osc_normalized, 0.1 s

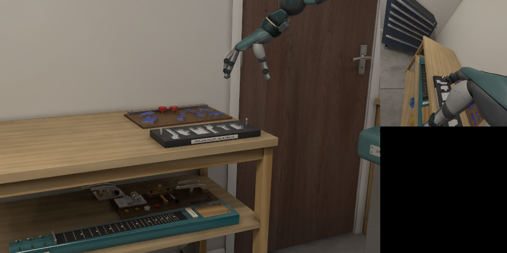R 291 -375 242, 0 0 -100, 50 -87 0, 96, tips 15 -12 123, 21 106 124, 4 106 125. Base. Camera 1318 516 454, -65 -71 -26, -74 67 1

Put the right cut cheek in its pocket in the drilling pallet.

[0.000, 0.000, 0.000, 0.000, 0.000, 0.000, -1.00, 0.000, 0.000, 0.000, 0.000, 0.000, 0.000, 0.000, 0.000, 0.000, 0.000, 0.000, -0.100]
